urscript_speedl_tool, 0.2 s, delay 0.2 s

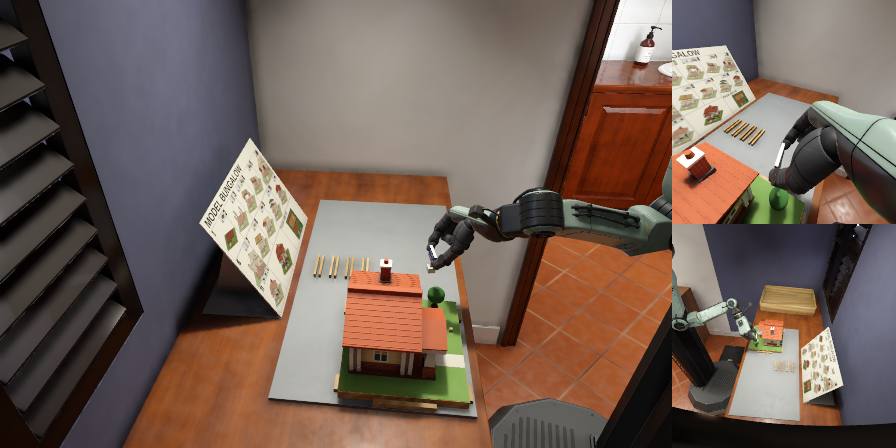R 210 637 808, -53 85 0, -5 -3 100, 23, tips 19 26 149, 20 84 150, 8 54 76, -13 51 68. Base. Camera 809, -1 57 82, 100 1 0

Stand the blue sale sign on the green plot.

speedl(in_tool([-0.117, -0.179, 0.047, -0.22, -0.01, 0.30]), a=5)
rq_move(237)
set_thumb([0.000, 0.000, 0.000])
set_index([0.000, 0.000, 0.000])
set_middle([0.000, 0.000, 0.000])
set_ring([0.000, 0.000, 0.000])
set_base([0.000, 0.000, 0.00])
